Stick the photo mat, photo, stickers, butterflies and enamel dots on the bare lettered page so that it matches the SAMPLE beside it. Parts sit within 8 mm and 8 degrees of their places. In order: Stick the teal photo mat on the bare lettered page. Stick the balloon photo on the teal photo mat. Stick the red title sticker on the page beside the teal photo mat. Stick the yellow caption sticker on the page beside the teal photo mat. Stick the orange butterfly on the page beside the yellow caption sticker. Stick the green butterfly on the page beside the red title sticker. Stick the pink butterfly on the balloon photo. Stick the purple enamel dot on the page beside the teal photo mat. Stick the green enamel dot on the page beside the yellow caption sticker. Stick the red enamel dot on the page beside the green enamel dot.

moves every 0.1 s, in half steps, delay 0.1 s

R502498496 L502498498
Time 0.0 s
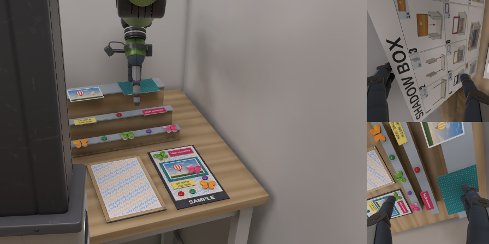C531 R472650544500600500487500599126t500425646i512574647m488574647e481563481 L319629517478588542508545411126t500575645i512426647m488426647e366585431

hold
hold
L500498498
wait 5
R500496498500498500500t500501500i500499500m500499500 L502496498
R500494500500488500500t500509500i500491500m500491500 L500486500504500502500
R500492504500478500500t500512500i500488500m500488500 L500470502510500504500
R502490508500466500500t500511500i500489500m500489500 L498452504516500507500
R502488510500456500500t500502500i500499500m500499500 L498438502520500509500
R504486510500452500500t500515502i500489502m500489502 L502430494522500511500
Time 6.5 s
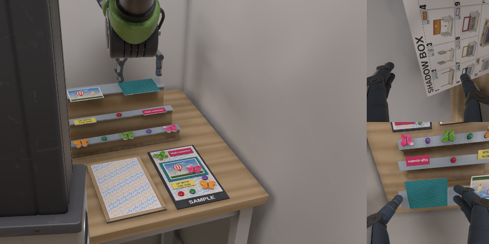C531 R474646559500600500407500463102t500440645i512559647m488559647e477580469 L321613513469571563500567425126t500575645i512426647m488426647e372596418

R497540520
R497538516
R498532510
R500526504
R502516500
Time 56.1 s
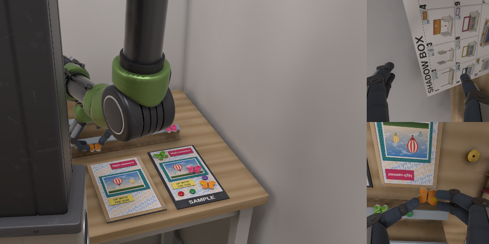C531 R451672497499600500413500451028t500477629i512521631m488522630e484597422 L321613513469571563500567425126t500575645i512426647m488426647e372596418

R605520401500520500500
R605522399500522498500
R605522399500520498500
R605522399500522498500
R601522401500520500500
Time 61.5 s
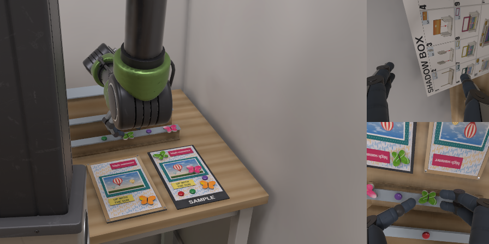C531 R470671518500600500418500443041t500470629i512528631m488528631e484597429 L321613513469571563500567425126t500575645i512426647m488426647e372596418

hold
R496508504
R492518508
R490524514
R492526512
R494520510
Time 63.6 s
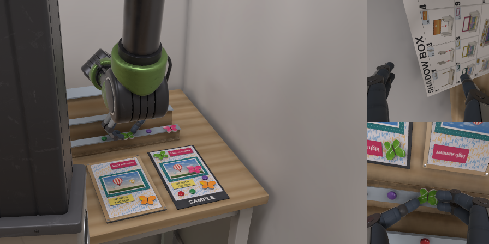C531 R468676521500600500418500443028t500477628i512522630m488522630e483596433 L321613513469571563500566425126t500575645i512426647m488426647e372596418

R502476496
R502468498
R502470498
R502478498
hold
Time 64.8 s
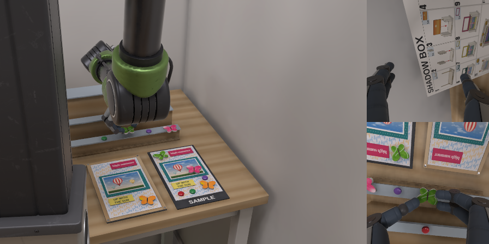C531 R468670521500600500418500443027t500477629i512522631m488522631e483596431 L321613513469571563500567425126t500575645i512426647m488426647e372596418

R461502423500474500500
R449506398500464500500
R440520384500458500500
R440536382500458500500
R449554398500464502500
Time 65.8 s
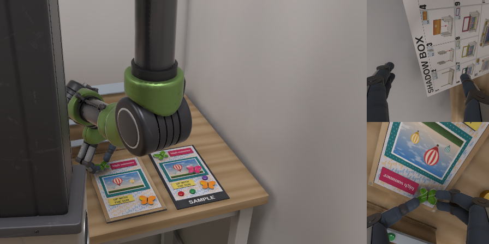C531 R454683493500600500442500418027t500477629i512522631m488522631e491598412 L321613513469571563500566425126t500575645i512426647m488426647e372596418

hold
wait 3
Rt500503499i500498499m500498499
R500498498t500500501i500499500m500499500
R500488498t500498500i500502500m500502500
R500480494t500497500i500503500m500503500
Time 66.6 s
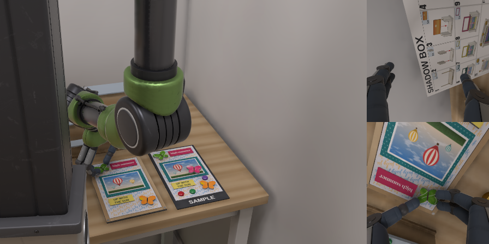C531 R454684493500600500442500418028t500477629i512522631m488522631e491598413 L321613513469571563500567425126t500575645i512426647m488426647e372596418

R491480474494500504500t500495500i500506500m500505500
R482488453490500506500t500495500i500506500m500506500
R482500453t500496500
R489510466m500502499
R495516484
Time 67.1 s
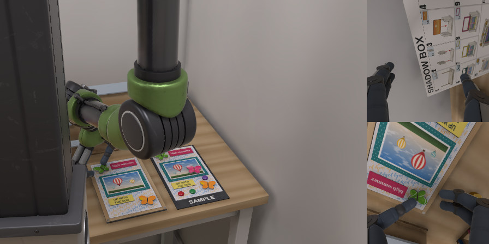C531 R451682487497600497442496418040t500471629i512528631m488528631e493597410 L321613513469571563500567425126t500575645i512426647m488426647e372596418

R498518494i500500499
hold
R500510498
hold
Rt500498502
hold
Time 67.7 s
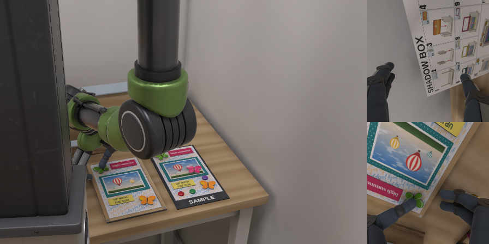C531 R451684486497600497442496418039t500472628i512528630m488528630e493597411 L321613513469571563500567425126t500575645i512426647m488426647e372596418

Rt500497503
R502504498
R504486498
R510466504t500496503
R539456527498506500500t500497503
R568452554500514500500t500499500
R595460575502518500500t500501499
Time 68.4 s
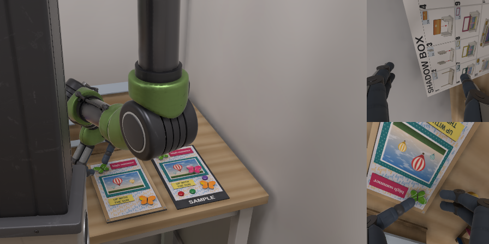C531 R453679488497600496441495419043t500468631i512528630m488528630e494597409 L321613513469571563500566425126t500575645i512426647m488426647e372596418

R609466586502522498500t500502498
R615470590504522496500
R615472592504522496500
R617474590504522496500
R615472592504522496500
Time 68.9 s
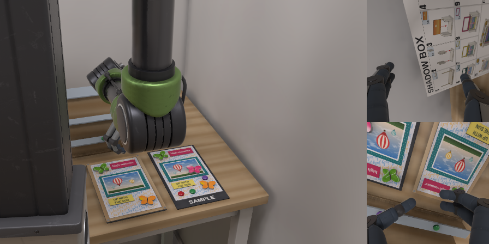C531 R473673505497600498431496428041t500470629i512528630m488528630e490598413 L321613513469571563500567425126t500575645i512426647m488426647e372596418

R617472592504522496500
R615474590502522496500
R607480589502522496500
R593490581502518496500
R562506564502514498500
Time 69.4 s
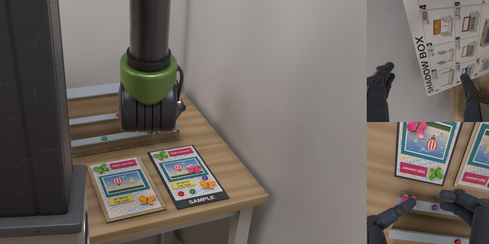C531 R495669523499600499421498439041t500470629i512528630m488528630e488597426 L321613513469571563500567425126t500575645i512426647m488426647e372596418

R531518543502508498500
R511518524
R500510510
hold
hold
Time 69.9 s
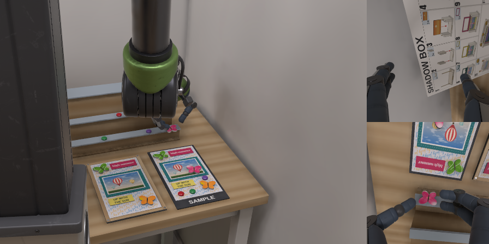C531 R500671530500600500418500443041t500470629i512528630m488528630e489595436 L321613513469571563500566425126t500575645i512426647m488426647e372596418

hold
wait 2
R496510504
R490520510500502500500
R488526514
R490526514
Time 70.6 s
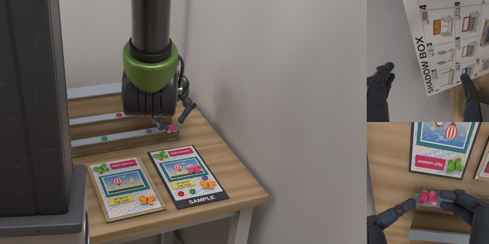C531 R500672531500600500418500443041t500470629i512528630m488528630e488595437 L321613513469571563500567425126t500575645i512426647m488426647e372596418

R494518510
R496512504
R498506500
hold
hold
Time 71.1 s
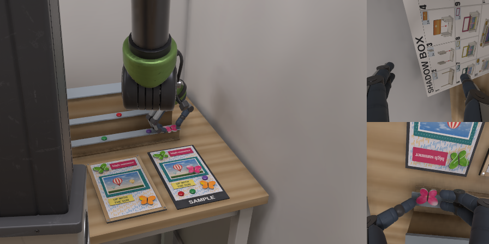C531 R498676533500600500418500443041t500471629i512528630m488528630e488594440 L321613513469571563500566425126t500575645i512426647m488426647e372596418

hold
hold
Rt500508500i500492500m500492500
R502504496t500511500i500488500m500488500
Rt500511500i500488500m500488500
Rt500499500i500498500m500498500
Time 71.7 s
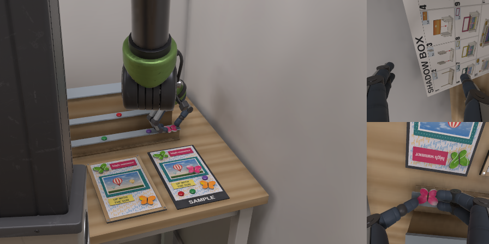C531 R498676533500600500418500443029t500476629i512522631m488523631e488594441 L321613513469571563500567425126t500575645i512426647m488426647e372596418

Rt500500499i500500498m500500498
Rt500501498i500500498m500500498
Rt500504499i500498499m500498499
R502502496t500503500
R502496496
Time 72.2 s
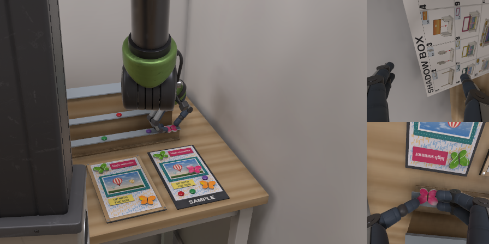C531 R498676533500600500418500443028t500477628i512522630m488522630e488594440 L321613513469571563500566425126t500575645i512426647m488426647e372596418

R502488496
R502478496
R502468496
R500468498t500504499m500497499
R500476496
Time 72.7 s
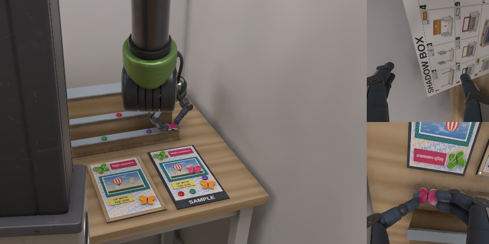C531 R498673533500600500418500443028t500477629i512521630m488522631e488595439 L321613513469571563500566425126t500575645i512426647m488426647e372596418

R500486498
hold
hold
hold
R493498478500504500500
R482498453500508500500
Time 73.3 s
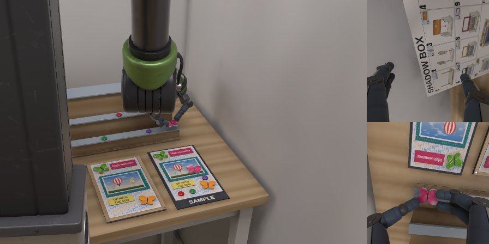C531 R498671533500600500418500443028t500477629i512522630m488522631e488595439 L321613513469571563500566425126t500575645i512426647m488426647e372596418

R467502415500514500500
R456504389500520500500
R450508370500524500500
R448514364500526500500
R447520360500526500500
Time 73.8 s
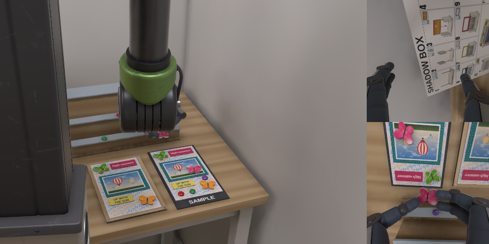C531 R492671516500600500412500453028t500477629i512522630m488522631e488597426 L321613513469571563500567425126t500575645i512426647m488426647e372596418

R447524360500524500500
R447526360500524500500
R450528364500524500500
R456532377500522502500t500505498
R463538399498518502500
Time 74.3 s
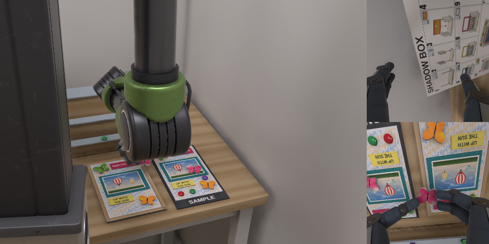C531 R481676489501600501405501468028t500477629i512522630m488522631e492597406 L321613513469571563500567425126t500575645i512426647m488426647e372596418

R476542433498512502500
R487540462
R495530484
hold
hold
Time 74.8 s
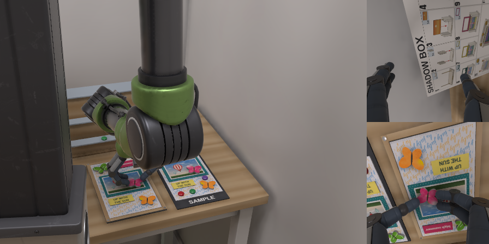C531 R477683479500600500403500474027t500477629i512522631m488522631e496596401 L321613513469571563500566425126t500575645i512426647m488426647e372596418

hold
hold
hold
hold
R500500500
hold
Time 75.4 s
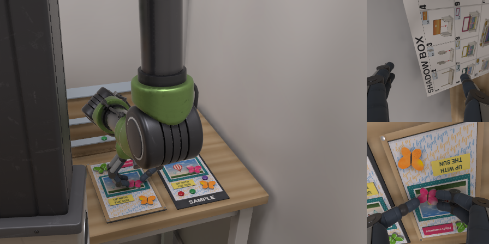C531 R477684478500600500403500474028t500477629i512522631m488522631e496596402 L321613513469571563500567425126t500575645i512426647m488426647e372596418

hold
Rt500502499i500499500m500498500
R500496500t500501500i500499500m500499500
R500488500t500498500i500502500m500502500
R496480498t500497500i500503500m500503500
R475480485498500506500t500495500i500505500m500505500
R455488475498500510500t500495500i500506500m500505500
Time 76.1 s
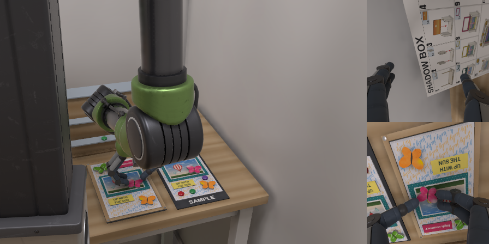C531 R477682479500600500403500474031t500475629i512524631m488524631e496596401 L321613513469571563500566425126t500575645i512426647m488426647e372596418

R457500475498500510500t500496500
R471512483m500502499
R488518490
R496518496
R498512498
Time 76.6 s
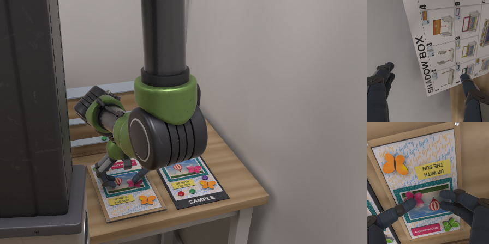C531 R471683475495600499403495474041t500471629i512529631m488528631e497596401 L321613513469571563500567425126t500575645i512426647m488426647e372596418

R500510498
Rt500499502
R500506498
R500498498
R500488498t500498503
R500478498
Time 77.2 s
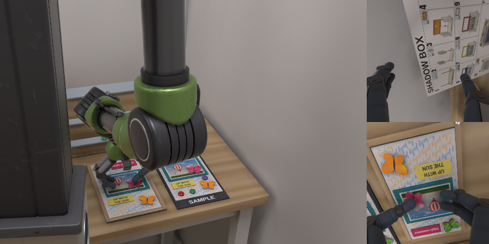C531 R471683475496600500403496474040t500471628i512529631m488528630e497596402 L321613513469571563500567425126t500575645i512426647m488426647e372596419

R500470498
R500472498t500501500
Rt500501499
hold
hold
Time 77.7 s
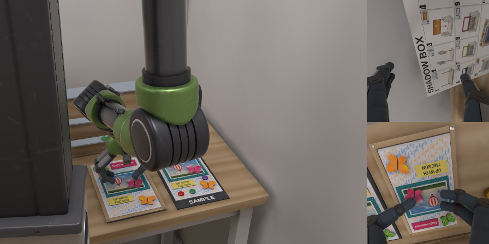C531 R471679475495600499403495474041t500470630i512529631m488528630e498596400 L321613513469571563500567425126t500575645i512426647m488426647e372596418

hold
R509494522500498500500t500505500i500495500m500496500
R516488548t500511500i500489500m500489500
R525480585500494498500t500503499i500498499m500498500
R532472611502492496500t500502500i500497500m500498500
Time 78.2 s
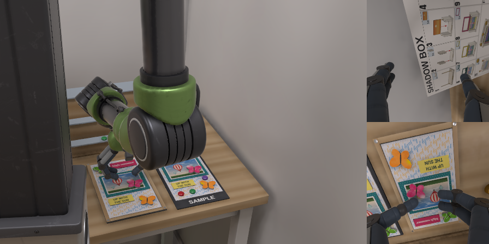C531 R472678479495600499404495474029t500477630i512523631m488523631e497596401 L321613513469571563500567425126t500575645i512426647m488426647e372596418

R538468633502490496500t500501500i500499500m500499500
R543464641502488494500t500504499i500496499m500497499
R543464643502488494500t500503500i500497500m500497500
R543464643502488494500t500501500i500499500m500499500
R539470637504490496500t500503499i500498500m500498500
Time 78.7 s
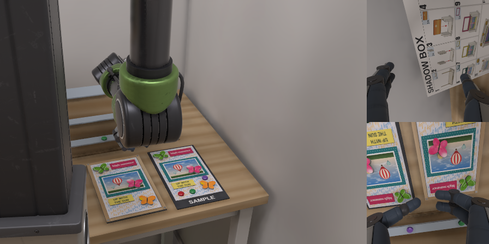C531 R479672504498600499406497467024t500479629i512520630m488521630e489598416 L321613513469571563500566425126t500575645i512426647m488426647e372596418

R534480623504490496500t500501500i500499500m500500501
R523498593t500502499i500498499m500498499
R512512564t500501501i500498500m500497500
R503516534t500501500i500499500m500499500
Rt500503499i500498500m500498500
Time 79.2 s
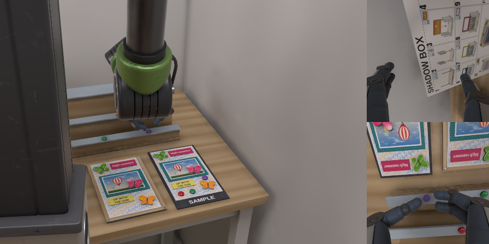C531 R484671525500600500407500462020t500481629i512518630m488519630e485596434 L321613513469571563500566425126t500575645i512426647m488426647e372596418

Rt500501500i500499500m500499500
Rt500500501
R500500498500500500500
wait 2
R498508504500502500500
R496518510
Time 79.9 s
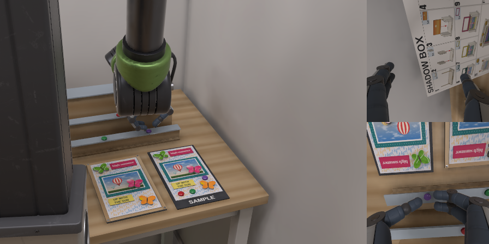C531 R483672526500600500407500462019t500482630i512517630m488517630e485595437 L321613513469571563500566425126t500575645i512426647m488426647e372596418

R494526514
R494526514500502500500
R496520510
R498512506
hold
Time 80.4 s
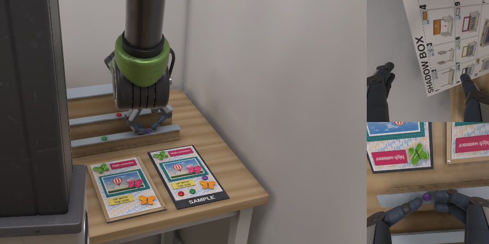C531 R483676529500600500407500463018t500482630i512517630m488517630e484594441 L321613513469571563500566425126t500575645i512426647m488426647e372596418

Rt500499500
hold
Rt500498501
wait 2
R502504496t500502501i500496500m500496500
R502506494t500504501
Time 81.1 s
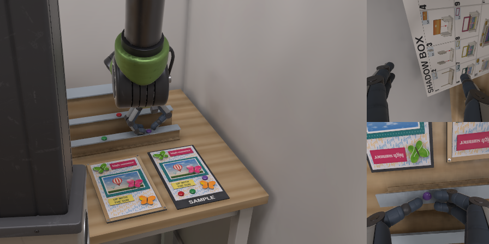C531 R482676529500600500407500463018t500482628i512517630m488517630e483594442 L321613513469571563500567425126t500575645i512426647m488426647e372596418

Ri500496500m500495500
R500508494t500504501i500496500m500495500
Rt500504501i500496500m500495500
Ri500500501m500495500
Rt500503501i500501500m500495500
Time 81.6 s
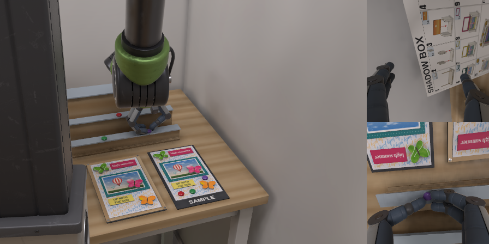C531 R483676529500600501407500463007t500488628i512513630m488511630e484594442 L321613513469571563500567425126t500575645i512426647m488426647e372596418

Rt500498501m500495500
Rt500499501i500499500m500501500
R500504494t500501500i500497499m500500499
R500498494t500502500m500500499
R500488494
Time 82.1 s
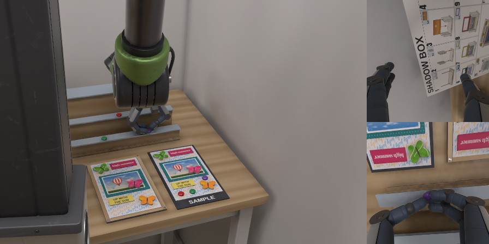C531 R483676529500600500407500463004t500489628i512513630m488507630e484594442 L321613513469571563500567425126t500575645i512426647m488426647e372596418

R500478494
R500468496i500497499
R502468498t500502499
R502476498
Ri500496498m500499500
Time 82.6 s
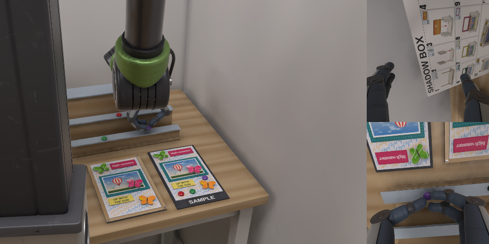C531 R482672529500600500407500463003t500490629i512513631m488506629e484594440 L321613513469571563500567425126t500575645i512426647m488426647e372596418

hold
R500496500
Rt500503499
hold
hold
hold
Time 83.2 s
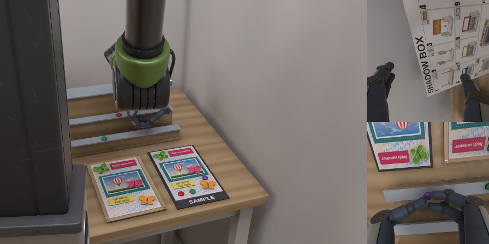C531 R483671529500600500407500463002t500490629i512513631m488506629e484594440 L321613513469571563500566425126t500575645i512426647m488426647e372596418

hold
R501500474502500500500
R502500448504500502500
R503502410506500502500
R504504382508500504500
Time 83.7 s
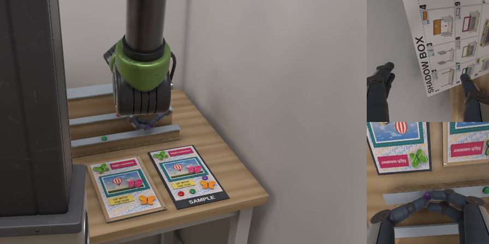C531 R483671525499600501407500463002t500490629i512513631m488506629e484595437 L321613513469571563500566425126t500575645i512426647m488426647e372596418

R505510362508500504500
R507514354508500504500
R507520352510500504500
R505522352510500504500
R505526352510500504500
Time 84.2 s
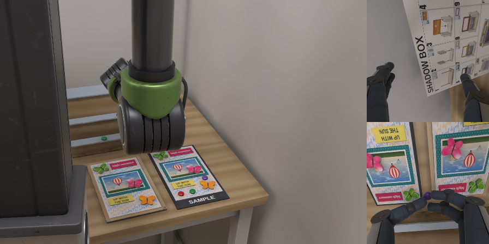C531 R484674499497600507407500463002t500490629i512513631m488506629e490598411 L321613512469571563500567425126t500575645i512426647m488426647e372596418

R505526354508500504500
R504532370508500504500
R505536394506500504500
R504540430
R503540462
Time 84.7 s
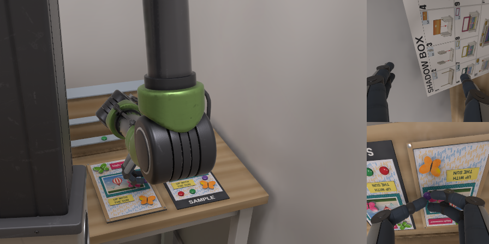C531 R484679475495599513407500463002t500490629i512513631m488506629e500593388 L321613512469571563500567425126t500575645i512426647m488426647e372596418

R501528484
R500516494
hold
hold
hold
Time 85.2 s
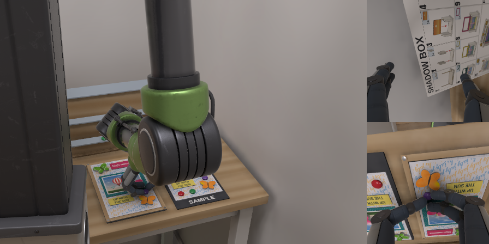C531 R484684472495599513407500463002t500490629i512513631m488506629e502592386 L321613513469571563500566425126t500575645i512426647m488426647e372596419

Ri500497499
R500496498t500501500i500499500
R500488500t500499500i500501500m500501500
R500482498t500497500i500502500m500503500
R494482492492500500500t500496500i500504500m500504500
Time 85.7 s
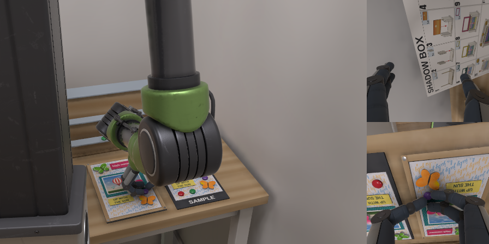C531 R484683472495599513407500463003t500490629i512514631m488506629e502592386 L321613513469571563500566425126t500575645i512426647m488426647e372596419

R488488486484498501500t500493500i500506499m500510500
R481494485476498501500i500503499m500509501
R479498485476498499500
R484506487480500499500t500498500m500504501
R490512490
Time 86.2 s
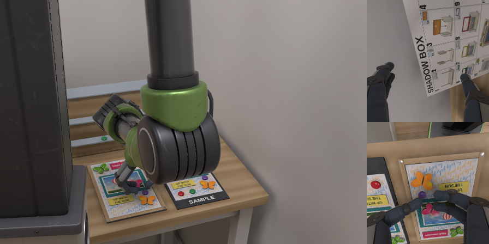C531 R482681469495600502407496463017t500482629i512518630m488516630e501593388 L321613513469571563500566425126t500575645i512426647m488426647e372596419

R498518494
R500518496
hold
hold
Rt500498502
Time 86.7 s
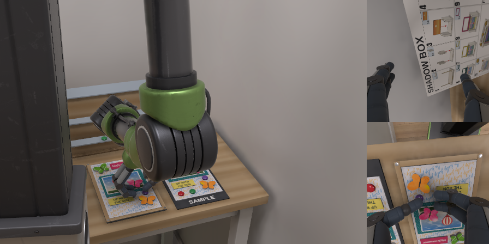C531 R481683468496600498407495463018t500483627i512518630m488517630e501594391 L321613513469571563500567425126t500575645i512426647m488426647e372596418

Rt500498503
hold
Rt500497504
R500506498
R498488500t500497504
R492470508t500497504
R475458537t500497504
R456454569502500500500t500499500
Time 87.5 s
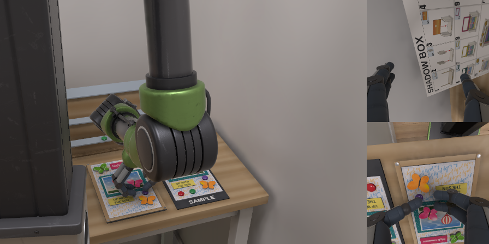C531 R481682469496600498407495463020t500481631i512518630m488517630e501594391 L321613513469571563500567425126t500575645i512426647m488426647e372596419

R439458598502498498500t500501498
R432462610502498496500
R428464616
R426464618502500496500
R426464618502500496500
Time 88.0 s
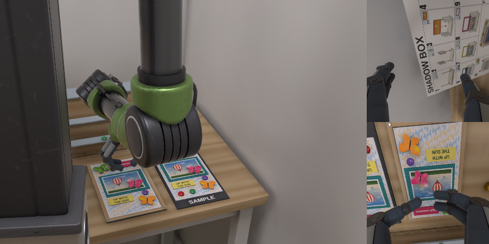C531 R470674486497600499407497463020t500481630i512518630m488517630e495597405 L321613513469571563500566425126t500575645i512426647m488426647e372596419

R428466616
R434474608502498496500
R441486598
R458502573
R476514551
